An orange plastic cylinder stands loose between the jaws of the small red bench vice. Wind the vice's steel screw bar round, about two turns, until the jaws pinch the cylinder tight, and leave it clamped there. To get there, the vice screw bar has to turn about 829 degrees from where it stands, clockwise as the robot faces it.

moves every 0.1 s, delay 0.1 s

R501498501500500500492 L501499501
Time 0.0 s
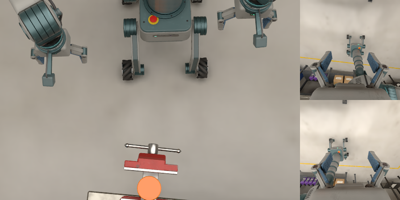C576 R443744337501600499400500497096e406708408 L552730354500600500400500497096e602691416

R504501500498500500500
R510505497494500500479
R516509493489501501500
R522514490485501501476
R525516488483501500500
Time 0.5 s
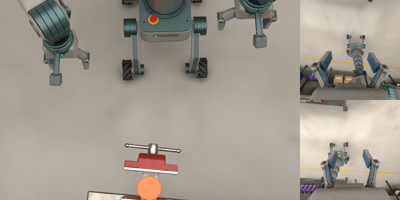C576 R448748334499599488400499498070e405708408 L552730354500600500400500497096e602691416

R525516487482502500476
R525517486481502500500
R525516486482501500476
R525516486482501500500e507500494
R526516486481501501477
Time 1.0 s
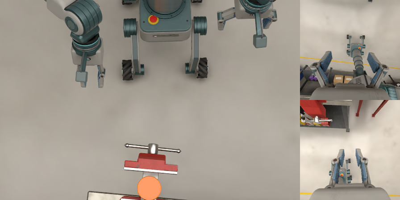C576 R461758326498590456400498501026e405710407 L552730354500600500400500497096e602691416

R526515487481501501500
R525515487482501500483
R524516486482501500500
R524516485481502500500
R524515485481502500500
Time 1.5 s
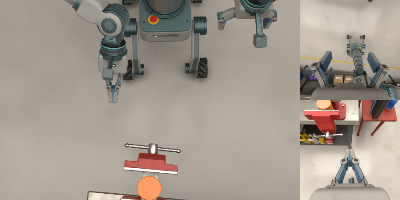C576 R474767318495570429400498505000e411710402 L552730354500600500400500497096e602691416

R524515484482501501500
R523515484482501501500
R522515483481501501500
R520514483482501500500
R518513483483501500500
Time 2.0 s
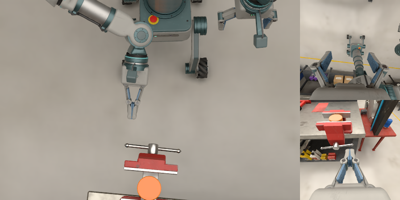C576 R487777309492544410400499508000e423719391 L552730354500600500400500497096e602691416

R513509484486501501500
R507505487490500501500
R502502493493500500500
R500500498
L499498502
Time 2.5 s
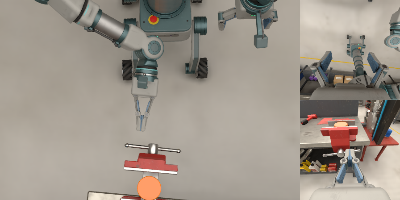C576 R492781302491526404400500509000e432728385 L552730354500600500400500497096e602691416

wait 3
R499498501
R499497502
R499497502
hold
hold
R499498489
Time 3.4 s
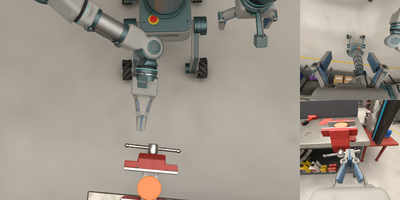C576 R491781302491526404400500509000e432728385 L552730354500600500400500497096e602691416

R498499476
R495502474500499500500
R492505479
R489509488
R487513495
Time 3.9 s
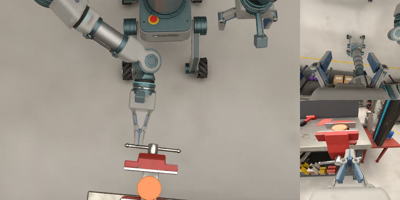C576 R490782291492526404400500509000e434731384 L552730354500600500400500497096e602691416

R488520499
R491525501e503516496
R498533501e515511495
R505538501e527510493
R515537501e532517492
